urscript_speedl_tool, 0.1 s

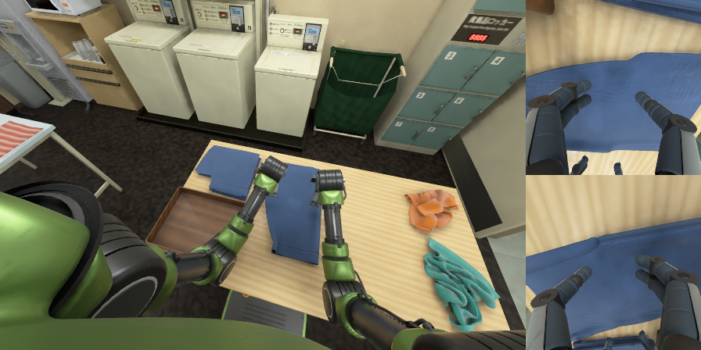R 241 736 403, 0 100 0, -31 0 -95, 61, tips 0 -40 146, 12 39 147, -12 39 147. L 53 736 451, 0 100 0, 19 0 98, 62, tips 0 40 145, 12 -39 146, -12 -39 146. Base. Head 14 54. Camera 1604, 0 82 57, 100 0 0

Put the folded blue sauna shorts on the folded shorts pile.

speedl(in_tool([0.000, -0.005, 0.086, -0.02, 0.01, -0.03]), a=5) # right
rq_move(130) # right
set_thumb([0.000, 0.000, 0.000]) # right
set_index([0.000, 0.000, 0.000]) # right
set_middle([0.000, 0.000, 0.000]) # right
speedl(in_tool([0.000, 0.000, 0.088, -0.03, 0.02, 0.02]), a=5) # left
rq_move(129) # left
set_thumb([0.000, 0.000, 0.000]) # left
set_index([0.000, 0.000, 0.000]) # left
set_middle([0.000, 0.000, 0.000]) # left
set_base([0.000, 0.000, 0.00])
set_head([0.00, 0.00])
